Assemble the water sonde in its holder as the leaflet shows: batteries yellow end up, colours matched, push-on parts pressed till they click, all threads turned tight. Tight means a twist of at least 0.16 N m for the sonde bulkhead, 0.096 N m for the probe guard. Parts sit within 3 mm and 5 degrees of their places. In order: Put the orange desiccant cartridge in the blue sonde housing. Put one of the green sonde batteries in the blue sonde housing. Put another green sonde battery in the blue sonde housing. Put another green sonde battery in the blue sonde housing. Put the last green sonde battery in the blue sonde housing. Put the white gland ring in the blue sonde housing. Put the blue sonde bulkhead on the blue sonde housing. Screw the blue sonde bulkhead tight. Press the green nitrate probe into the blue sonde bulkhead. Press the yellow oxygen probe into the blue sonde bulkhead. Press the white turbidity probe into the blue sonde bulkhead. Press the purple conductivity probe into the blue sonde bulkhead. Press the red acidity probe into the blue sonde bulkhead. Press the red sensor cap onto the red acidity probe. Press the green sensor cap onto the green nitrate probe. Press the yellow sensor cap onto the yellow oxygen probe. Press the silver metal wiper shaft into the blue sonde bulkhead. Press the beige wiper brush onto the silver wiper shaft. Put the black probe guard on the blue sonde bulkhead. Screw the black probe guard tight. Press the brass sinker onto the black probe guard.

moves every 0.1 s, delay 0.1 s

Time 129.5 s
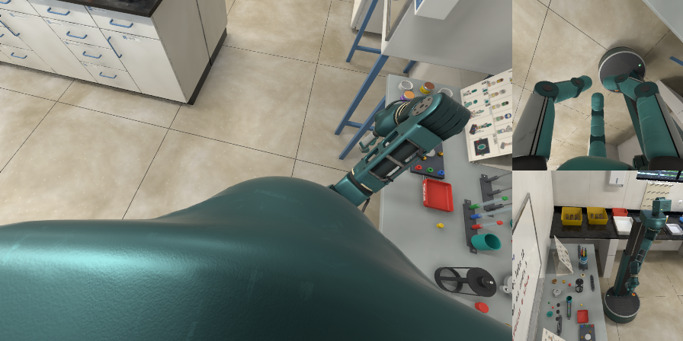C566 R581636328499600500480500402018t500482652i515509652m485509652e541626279 E515567

B566493416
B567493417
B568493416
B569493416
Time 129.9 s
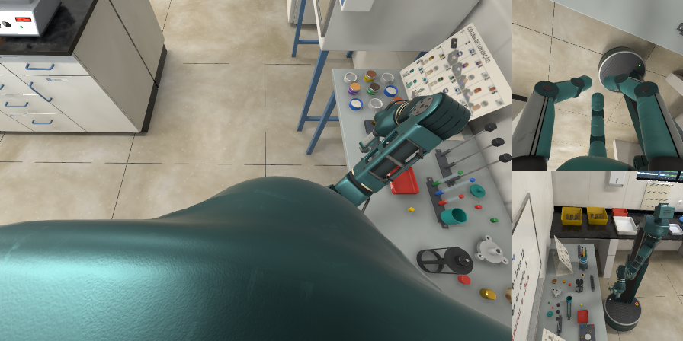C566 R581636328499600500480500402018t500482652i515509652m485509652e540626279 E515567

B569493416
B568493416
B567493418
B566493420
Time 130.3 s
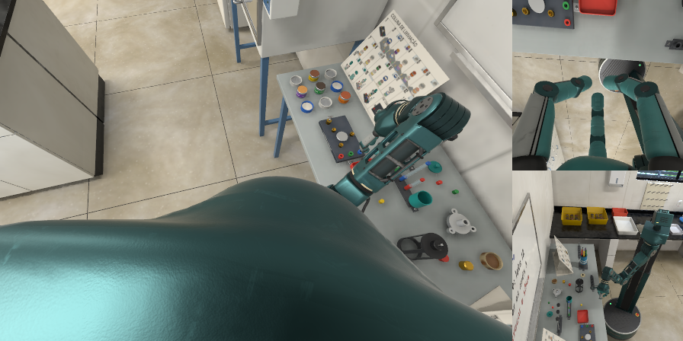C566 R581636327499600500480500402018t500482652i515509652m485509652e540626279 E515567

B564494422
B562494425
B560494427
B558495431
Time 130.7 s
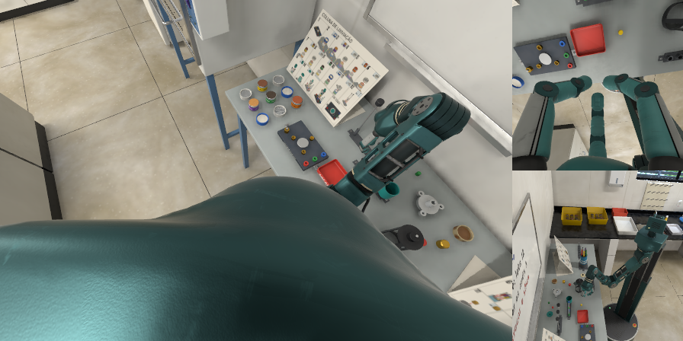C566 R581636327499600500480500402018t500482652i515509652m485509652e540626279 E515567

B555495436
B551496440
B547496446
B544497451
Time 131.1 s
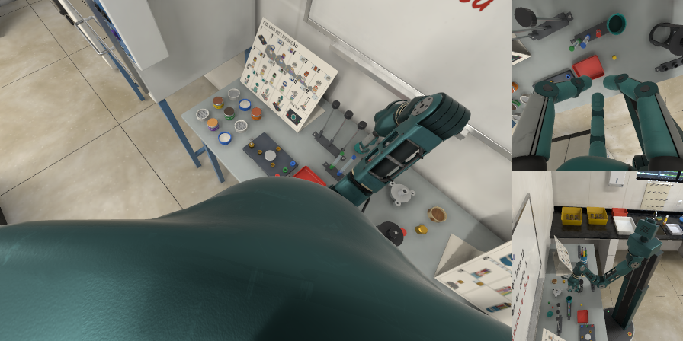C566 R581636327499600500480500402018t500482652i515509652m485509652e541626279 E515567

B540497457
R499500500 B535498463
B531498469
R499499499 B527499475
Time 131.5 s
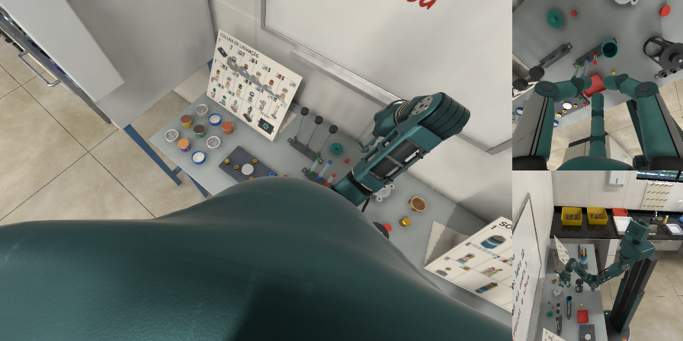C566 R581636328499600500480500402018t500482652i515509652m485509652e541626280 E515567

B522499481
R499499499 B517500486
B512500490
B507500494
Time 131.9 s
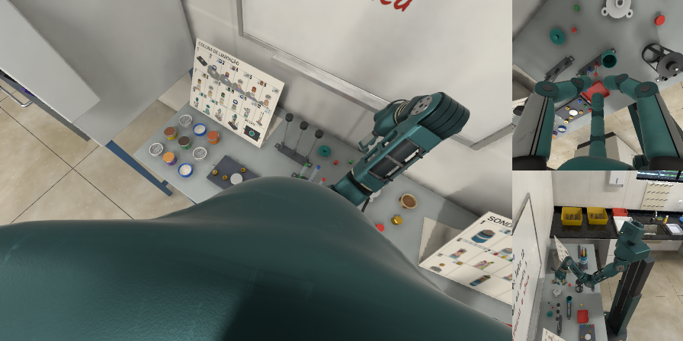C566 R581636328499600500480500402018t500482652i515509652m485509652e542626280 E515567

hold
hold
hold
hold
